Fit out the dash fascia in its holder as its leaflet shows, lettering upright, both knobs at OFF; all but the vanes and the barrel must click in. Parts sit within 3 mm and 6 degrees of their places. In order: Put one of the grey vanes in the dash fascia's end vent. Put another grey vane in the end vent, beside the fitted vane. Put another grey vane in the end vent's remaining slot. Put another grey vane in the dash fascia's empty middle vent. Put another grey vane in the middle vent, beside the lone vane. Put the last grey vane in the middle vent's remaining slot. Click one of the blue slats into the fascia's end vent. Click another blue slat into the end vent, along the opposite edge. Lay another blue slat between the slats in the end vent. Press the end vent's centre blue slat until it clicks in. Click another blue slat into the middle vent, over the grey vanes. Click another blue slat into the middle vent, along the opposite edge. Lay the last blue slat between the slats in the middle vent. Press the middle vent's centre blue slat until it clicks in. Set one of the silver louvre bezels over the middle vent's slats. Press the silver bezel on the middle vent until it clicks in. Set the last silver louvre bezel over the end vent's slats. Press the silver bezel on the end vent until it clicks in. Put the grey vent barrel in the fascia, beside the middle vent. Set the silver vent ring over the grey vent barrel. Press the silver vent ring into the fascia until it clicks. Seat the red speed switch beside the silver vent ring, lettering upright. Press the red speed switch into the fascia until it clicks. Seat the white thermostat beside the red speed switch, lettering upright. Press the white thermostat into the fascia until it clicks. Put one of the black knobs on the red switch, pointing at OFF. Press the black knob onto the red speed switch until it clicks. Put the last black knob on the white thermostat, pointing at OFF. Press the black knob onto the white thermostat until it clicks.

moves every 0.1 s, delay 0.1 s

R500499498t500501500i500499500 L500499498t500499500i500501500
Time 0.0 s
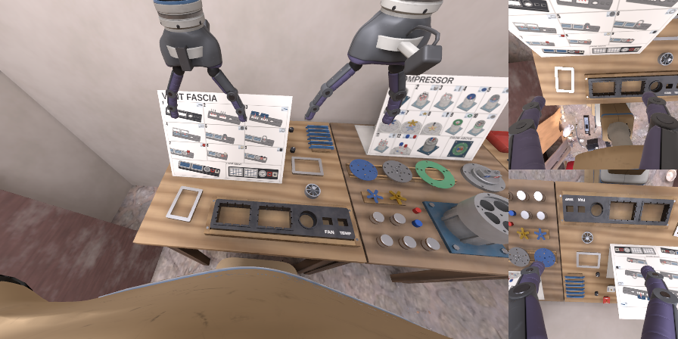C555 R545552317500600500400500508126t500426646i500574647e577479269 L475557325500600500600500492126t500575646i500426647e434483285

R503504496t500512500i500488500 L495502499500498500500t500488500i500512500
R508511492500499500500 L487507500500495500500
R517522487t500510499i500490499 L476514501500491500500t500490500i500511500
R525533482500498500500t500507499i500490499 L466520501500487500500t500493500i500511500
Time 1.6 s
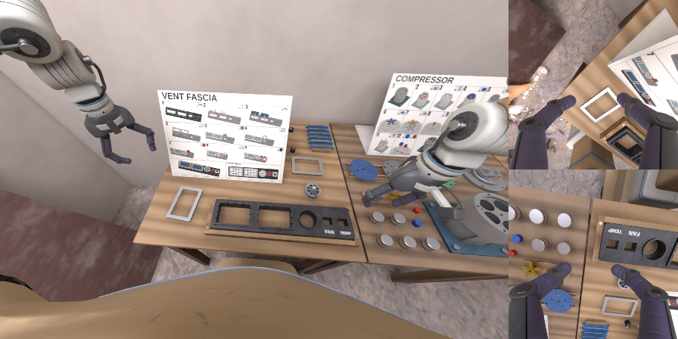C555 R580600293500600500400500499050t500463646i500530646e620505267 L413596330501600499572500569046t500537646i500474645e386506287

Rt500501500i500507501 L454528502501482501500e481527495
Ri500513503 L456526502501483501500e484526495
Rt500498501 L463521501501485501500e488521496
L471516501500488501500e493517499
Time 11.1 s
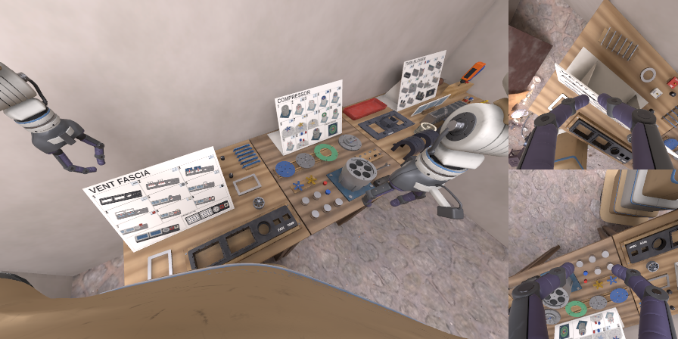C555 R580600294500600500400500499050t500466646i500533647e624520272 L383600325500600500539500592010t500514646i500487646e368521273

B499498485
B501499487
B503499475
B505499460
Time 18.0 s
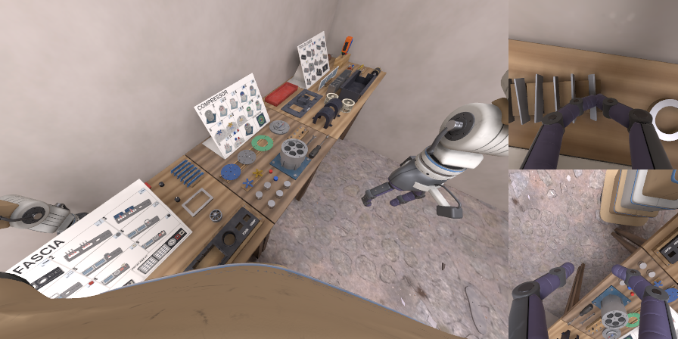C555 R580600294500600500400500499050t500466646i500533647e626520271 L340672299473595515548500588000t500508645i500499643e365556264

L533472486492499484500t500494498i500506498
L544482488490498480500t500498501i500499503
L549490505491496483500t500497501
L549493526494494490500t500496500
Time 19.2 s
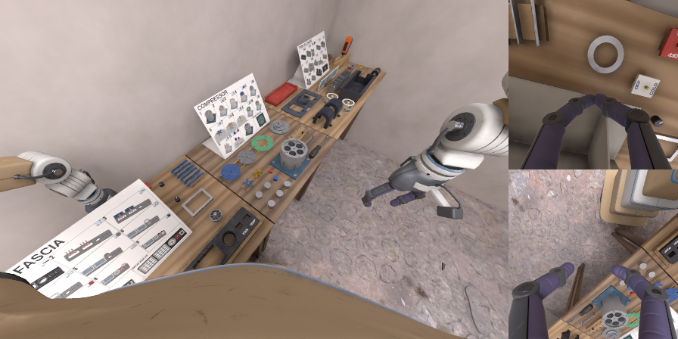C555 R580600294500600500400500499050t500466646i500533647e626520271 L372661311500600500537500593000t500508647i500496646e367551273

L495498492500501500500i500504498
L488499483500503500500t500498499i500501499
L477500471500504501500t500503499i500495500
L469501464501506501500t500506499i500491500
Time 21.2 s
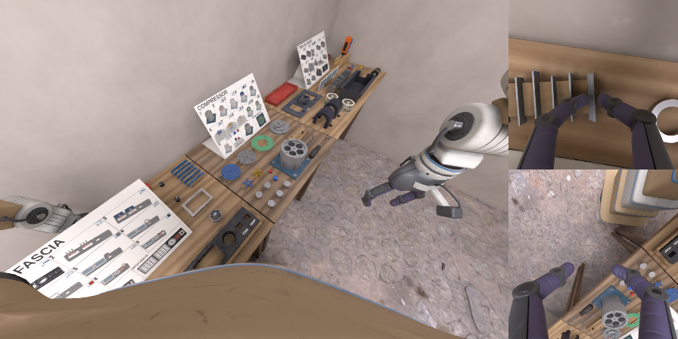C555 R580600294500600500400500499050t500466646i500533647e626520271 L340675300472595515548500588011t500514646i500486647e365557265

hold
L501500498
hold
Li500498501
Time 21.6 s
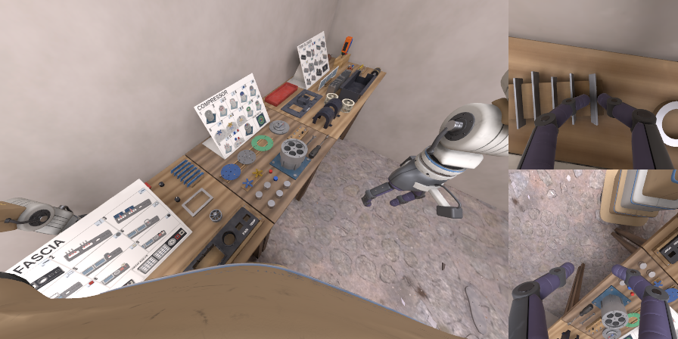C555 R580600294500600500400500499050t500466646i500533647e625520271 L339677299472595515548500588009t500514646i500488646e366559265

hold
Li500497501
hold
hold
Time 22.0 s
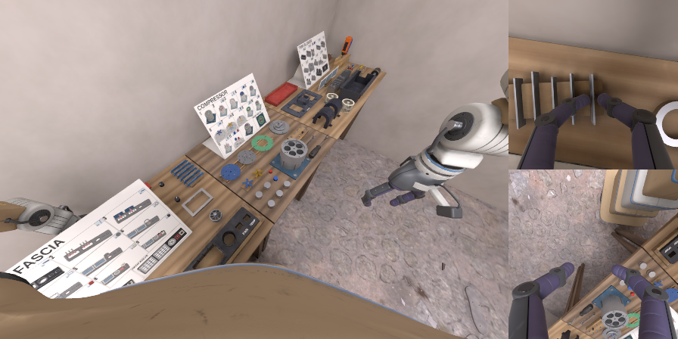C555 R580600294500600500400500499050t500466646i500533647e625520271 L339677299472595515548500588010t500514646i500488646e366559265

Li500497502
hold
Li500496502
hold
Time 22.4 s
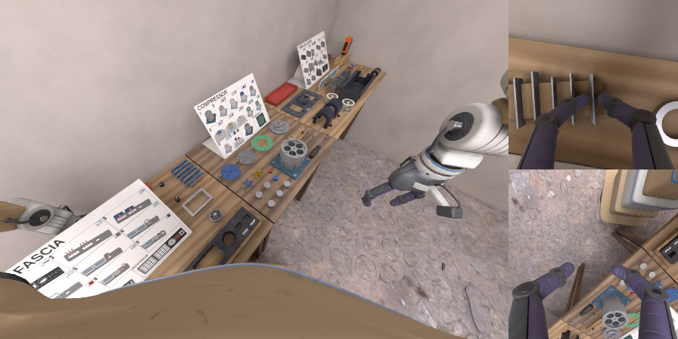C555 R580600294500600500400500499050t500466646i500533647e625520271 L339676299472595515548500588010t500514646i500488646e365559265

hold
hold
Li500495502
hold
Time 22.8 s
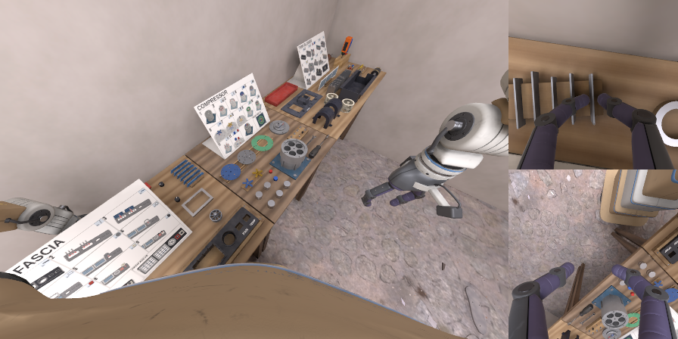C555 R580600294500600500400500499050t500466646i500533647e625520271 L339676299472595515548500588010t500514646i500487646e365559265

hold
hold
Li500495502
hold
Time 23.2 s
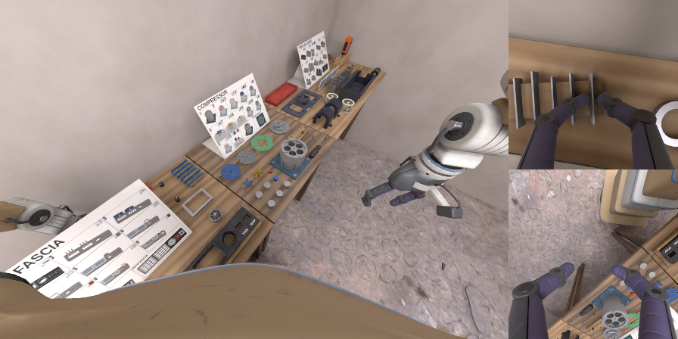C555 R580600294500600500400500499050t500466646i500533647e625520271 L339676300472595515548500588010t500514646i500487646e365559265

hold
hold
Li500494502
hold
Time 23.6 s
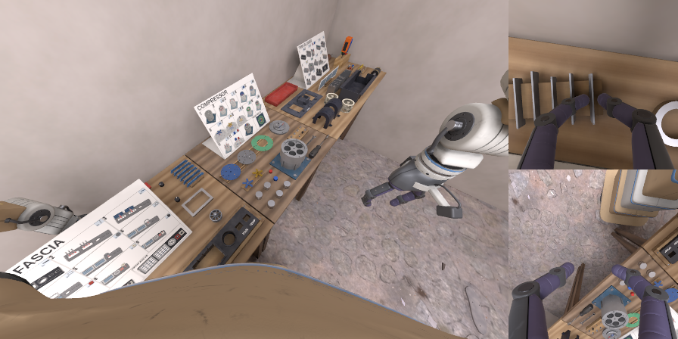C555 R580600294500600500400500499050t500466646i500533647e625520271 L339676300472595515548500588010t500514646i500487646e365559265

hold
hold
hold
hold
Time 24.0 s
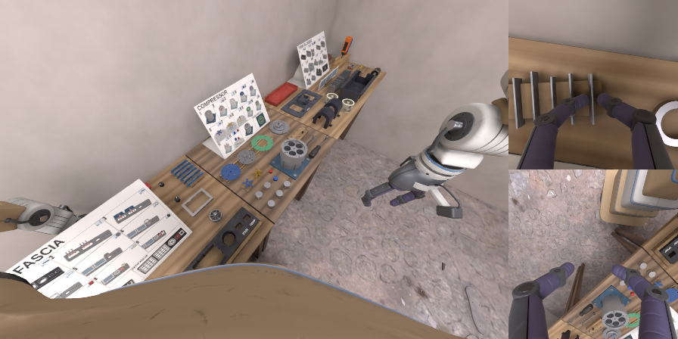C555 R580600294500600500400500499050t500466646i500533647e625520271 L339676300472595515548500588011t500514646i500487646e365559265

hold
hold
hold
hold
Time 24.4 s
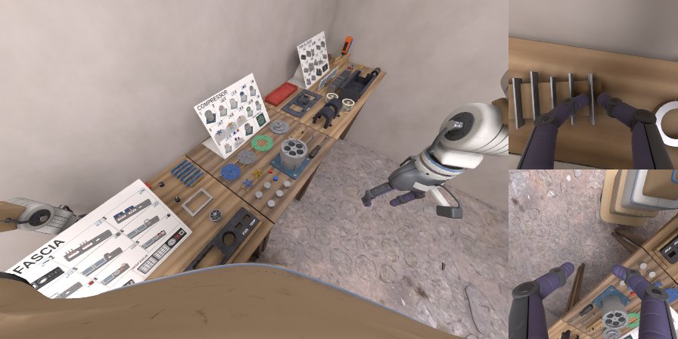C555 R580600294500600500400500499050t500466646i500533647e625520271 L339676300472595515548500588011t500514646i500487646e365559265

hold
hold
hold
hold
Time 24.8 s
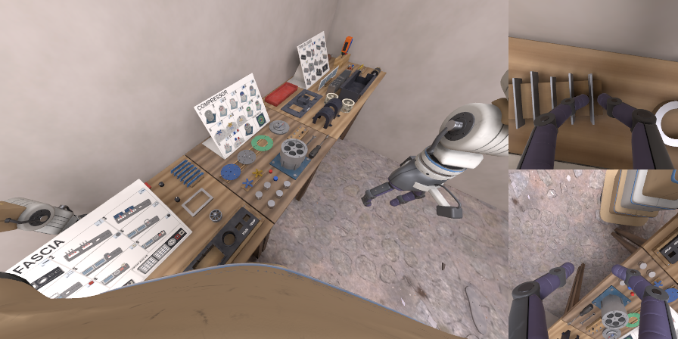C555 R580600294500600500400500499050t500466646i500533647e625520271 L339676300472595515548500588011t500514646i500487646e365559265

hold
hold
Li500494503
hold
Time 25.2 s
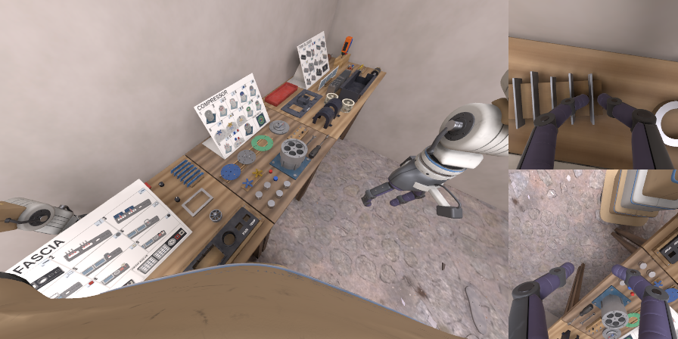C555 R580600294500600500400500499050t500466646i500533647e625520271 L339676300472595515548500588011t500514646i500487646e365559265

hold
hold
hold
hold
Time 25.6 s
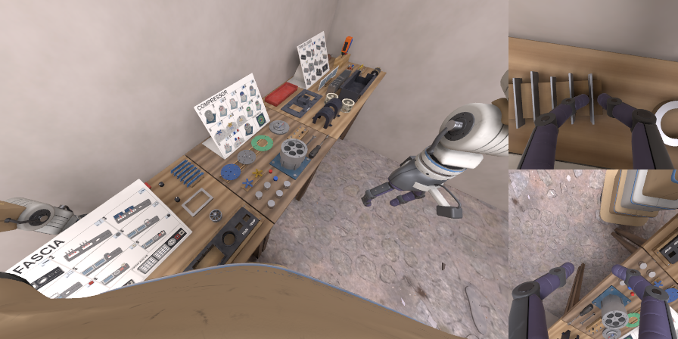C555 R580600294500600500400500499050t500466646i500533647e625520271 L339676300472595515548500588011t500514646i500487647e365559265

hold
Li500493502
hold
hold
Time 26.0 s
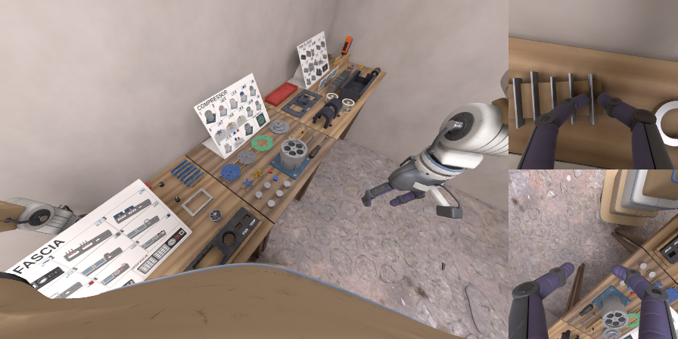C555 R580600294500600500400500499050t500466646i500533647e625520271 L339676300472595515548500588011t500514646i500487647e365559265

hold
hold
hold
hold
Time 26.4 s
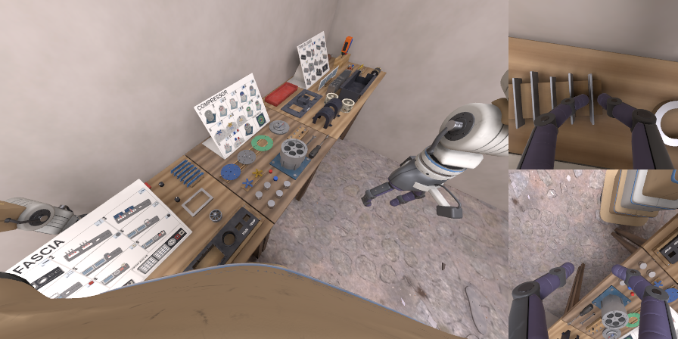C555 R580600294500600500400500499050t500466646i500533647e625520271 L339676300472595515548500588011t500514646i500486647e365559265

hold
Li500494502
hold
hold
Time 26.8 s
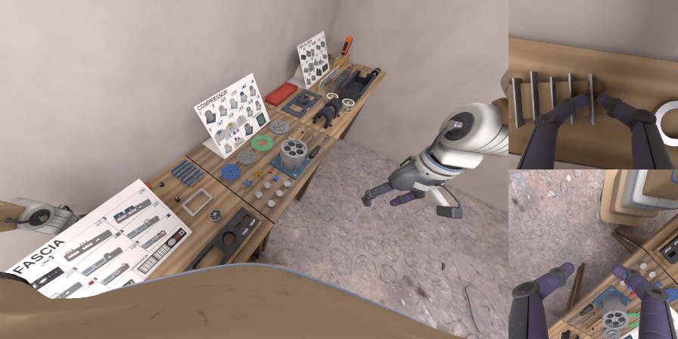C555 R580600294500600500400500499050t500466646i500533647e625520271 L339676300472595515548500588011t500514646i500486647e365559265

hold
hold
hold
hold
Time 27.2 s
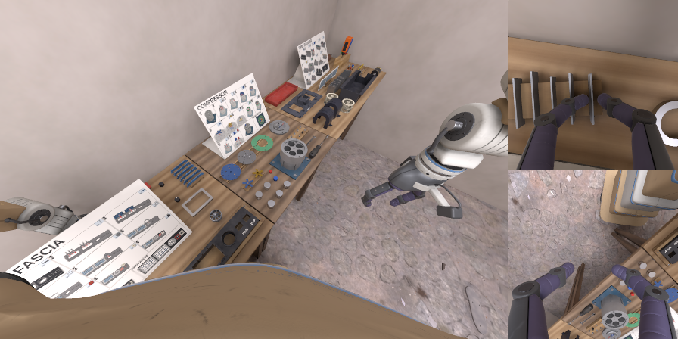C555 R580600294500600500400500499050t500466646i500533647e625520271 L339676300472595515548500588011t500514646i500486647e365559265

hold
hold
hold
hold
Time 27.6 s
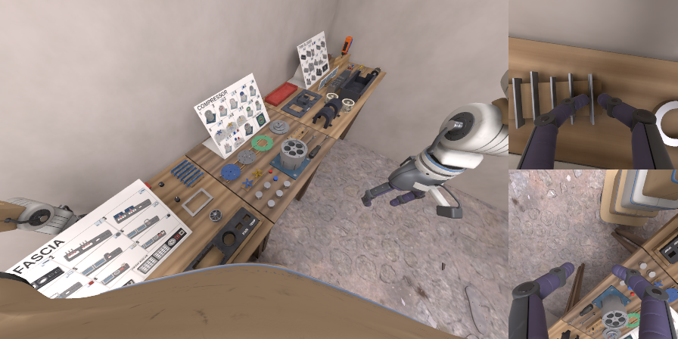C555 R580600294500600500400500499050t500466646i500533647e625520271 L339676300472595515548500588011t500514646i500486647e365559265

hold
hold
hold
hold
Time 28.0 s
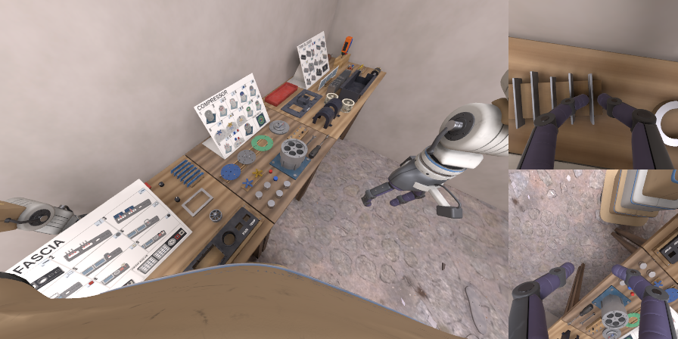C555 R580600294500600500400500499050t500466646i500533647e625520271 L339676300472595515548500588011t500514646i500486647e365559265

hold
hold
hold
hold
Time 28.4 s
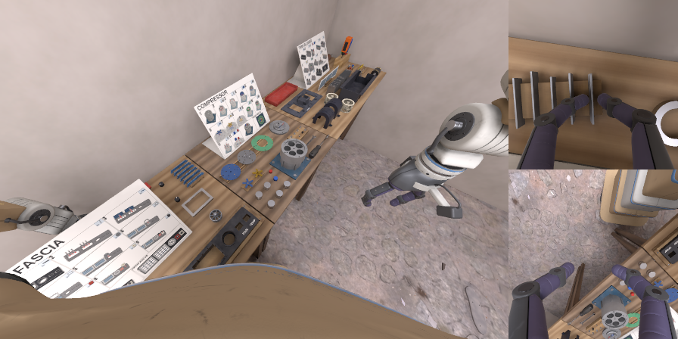C555 R580600294500600500400500499050t500466646i500533647e625520271 L339676300472595515548500588011t500514646i500486647e365559265

hold
hold
hold
hold
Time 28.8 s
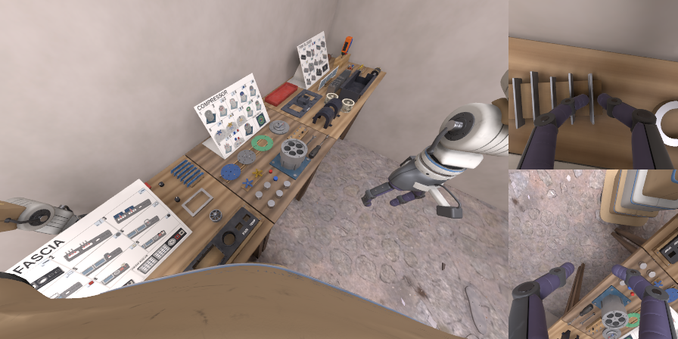C555 R580600294500600500400500499050t500466646i500533647e625520271 L339676300472595515548500588011t500514646i500486647e365559265

hold
hold
Li500493501
hold
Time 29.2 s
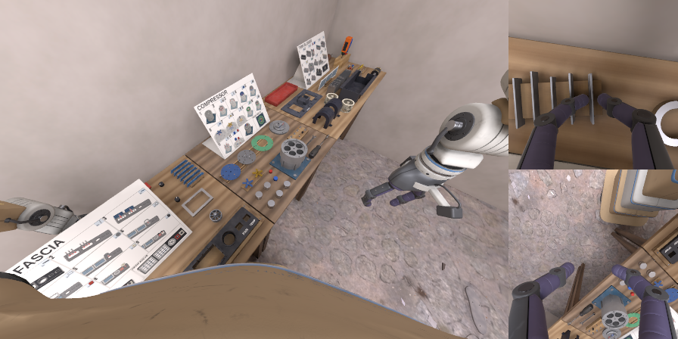C555 R580600294500600500400500499050t500466646i500533647e625520271 L339676300472595515548500588011t500514646i500486647e365559265

hold
hold
Li500495502
hold
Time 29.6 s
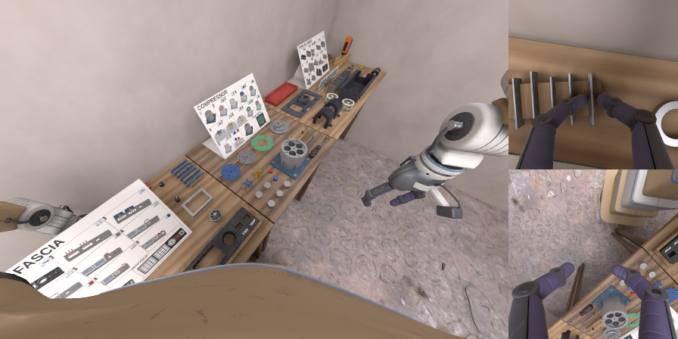C555 R580600294500600500400500499050t500466646i500533647e625520271 L339676300472595515548500588013t500514646i500484646e365559265

Li500496503
Li500497503
hold
Li500497502
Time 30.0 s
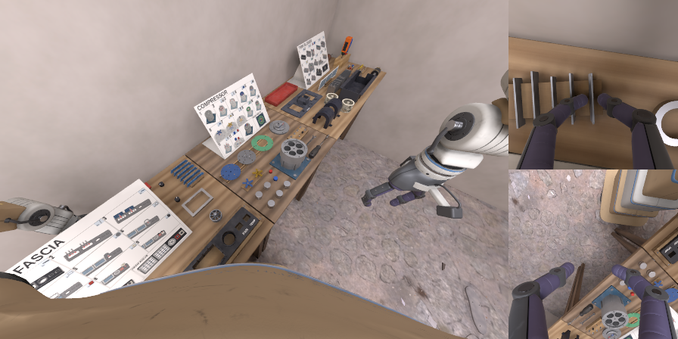C555 R580600294500600500400500499050t500466646i500533647e625520271 L339676299472595515548500588012t500514646i500485647e365559265

hold
hold
hold
hold
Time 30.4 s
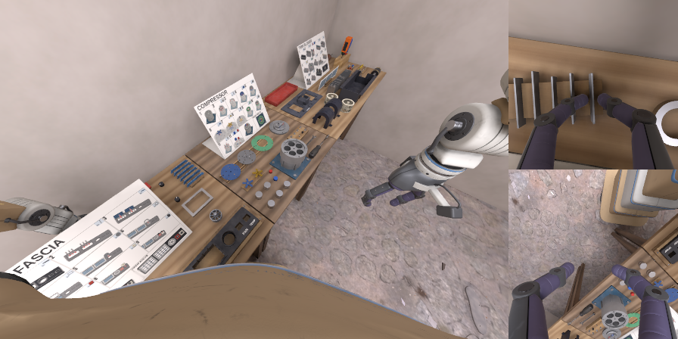C555 R580600295500600500400500499050t500466646i500533647e625520271 L339676299472595515548500588012t500514646i500486647e365559265

Li500497501
hold
hold
hold
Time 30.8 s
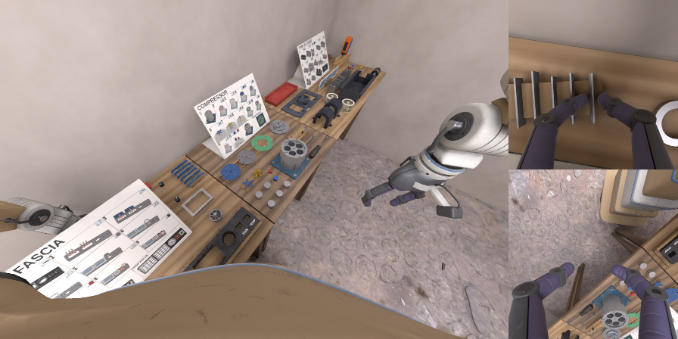C555 R580600295500600500400500499050t500466646i500533647e625520271 L339676299472595515548500588012t500514646i500486647e365559265

L501501500
L502501501
Li500498502
hold
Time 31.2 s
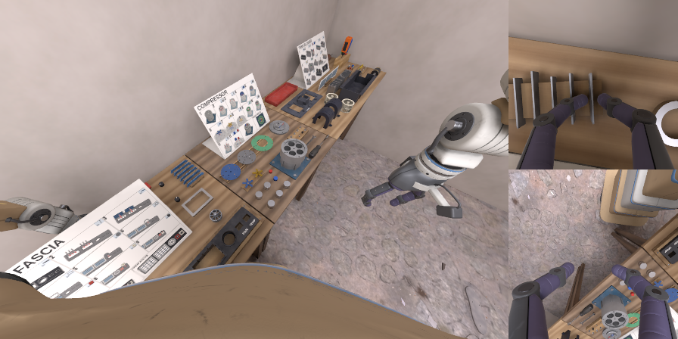C555 R580600295500600500400500499050t500466646i500533647e625520271 L339676300472595515547500588012t500514646i500485647e365559266

Li500499501
hold
Li500500501
Li500500501
